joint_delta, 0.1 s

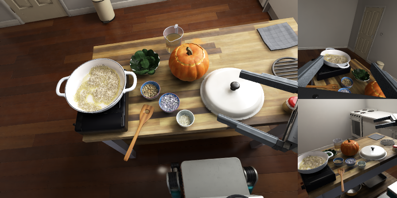R joints 18 -31 -18 131 72 82 75, 328 62 428, 60 78 -17, 80 -60 7, 122. Torso joints 153. Camera 144 231 819, 46 9 -88, -6 -99 -13

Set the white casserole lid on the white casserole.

R468544457507500466459495
